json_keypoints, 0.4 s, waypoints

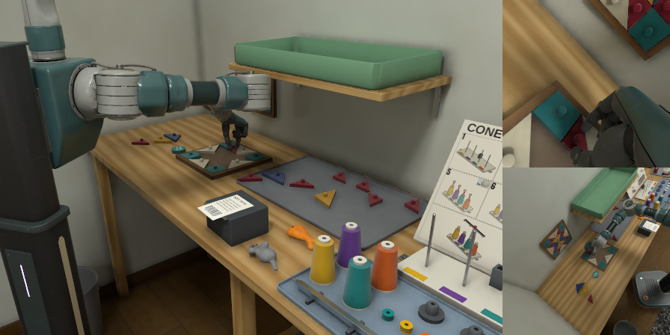R 660 -219 34, 1 0 -100, 92 -39 1, 12, tips 15 28 125, 15 66 126, 6 44 70, -10 41 64, -21 39 57. Base. Camera -732 -727 558, 88 28 -39, 29 -96 -3
{"arm": {"points": [658.7, -218.6, 153.5, 645.8, -212.5, 33.3, 675.0, -225.0, 33.8], "thumb": [15.4, 28.1, 124.6], "index": [15.1, 66.0, 125.6], "middle": [6.4, 43.7, 70.1], "ring": [-10.2, 41.2, 63.8], "little": [-21.5, 38.9, 57.2]}, "base": [0.0, 0.0, 0.000]}

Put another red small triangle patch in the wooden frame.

{"arm": {"points": [630.8, -255.6, 183.7, 617.2, -249.8, 63.5, 646.8, -262.0, 63.9], "thumb": [15.5, 28.0, 124.7], "index": [15.1, 65.8, 125.7], "middle": [6.2, 43.6, 72.7], "ring": [-10.2, 39.9, 65.8], "little": [-21.2, 38.9, 59.9]}, "base": [-0.1, 0.1, 0.000]}
